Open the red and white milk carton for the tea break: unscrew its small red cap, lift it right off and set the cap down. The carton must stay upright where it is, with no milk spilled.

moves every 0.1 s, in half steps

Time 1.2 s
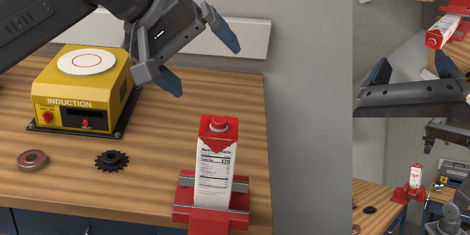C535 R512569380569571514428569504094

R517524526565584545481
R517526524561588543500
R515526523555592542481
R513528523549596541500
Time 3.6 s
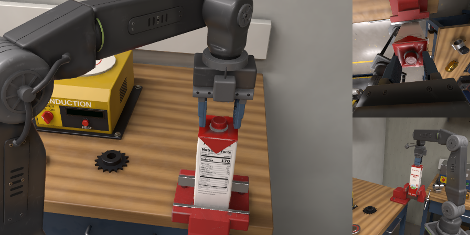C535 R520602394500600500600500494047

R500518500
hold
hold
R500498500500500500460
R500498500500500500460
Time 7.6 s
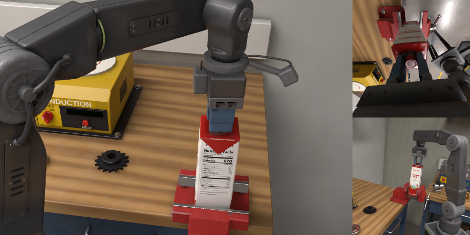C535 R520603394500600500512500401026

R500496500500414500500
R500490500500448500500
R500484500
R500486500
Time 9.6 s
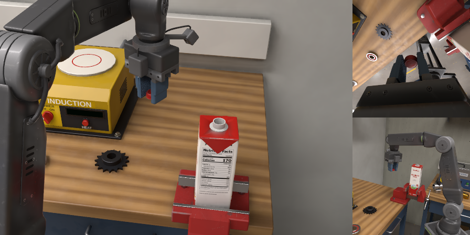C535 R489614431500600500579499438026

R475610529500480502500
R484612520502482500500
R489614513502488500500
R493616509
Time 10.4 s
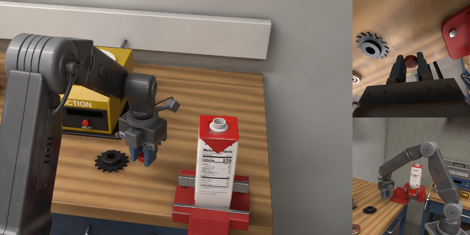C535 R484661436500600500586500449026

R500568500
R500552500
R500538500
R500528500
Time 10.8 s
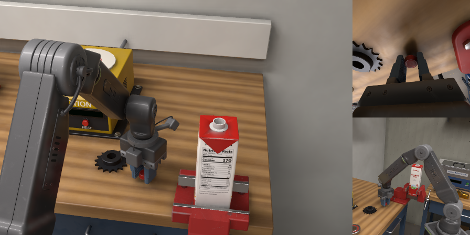C535 R484673436500600500586500449026

R500520500
R500514500
R500508500
hold
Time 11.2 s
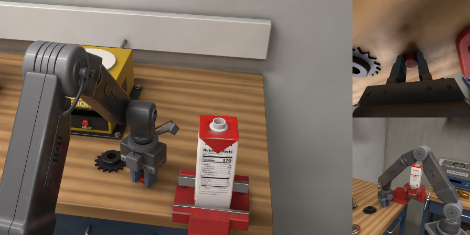C535 R484676436500600500586500449026

R500506500500500500500
hold
hold
hold
R500504500500500500521
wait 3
R504504498
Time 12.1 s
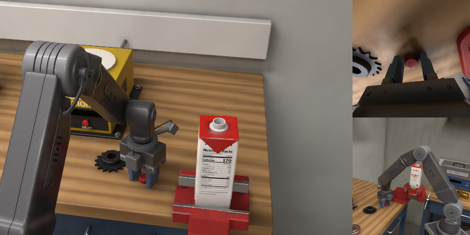C535 R484676436500600500586500449044

hold
R504500498
R502482498
R500458500502500500516
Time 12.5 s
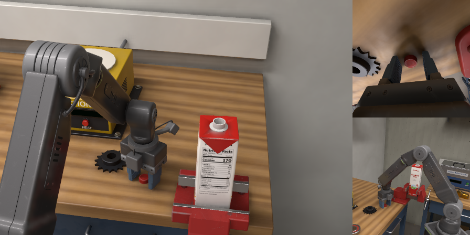C535 R484675436500600500586500449047

R500436504516500496500
R501424506527500493531
R503418506535500490500
R503416508537500492540
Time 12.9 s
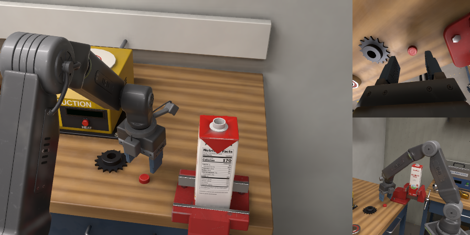C535 R484660437504599516586505449061

R501416508537500492534
R501416508537500492500
R501416506537500490500
R503418506535500490500
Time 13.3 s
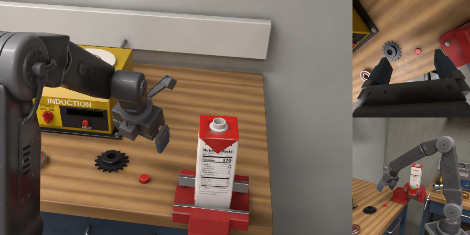C535 R485644438510592539586512451092

R501422508535500492500
R501428508537500492500
R503442506537500492500
R502456504533500490500
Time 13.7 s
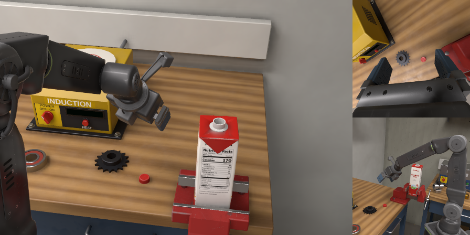C535 R485627440516575564587519456094

R500474502521500494500
hold
hold
hold
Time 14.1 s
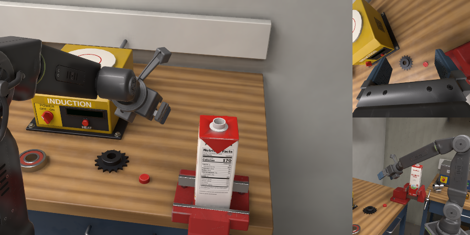C535 R485624440518568571588521458094

hold
hold
hold
hold
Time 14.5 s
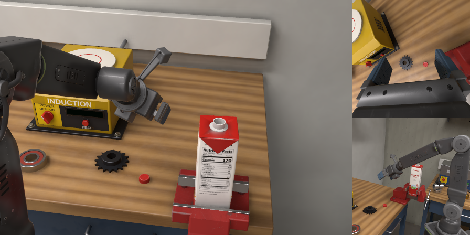C535 R485624440518568571588521457094

hold
hold
hold
hold
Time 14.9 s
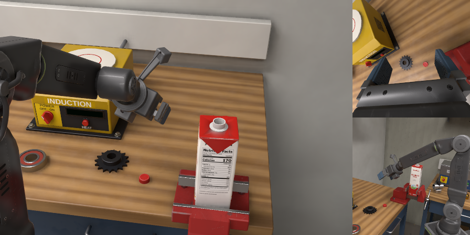C535 R485624440518568571588521457094

done
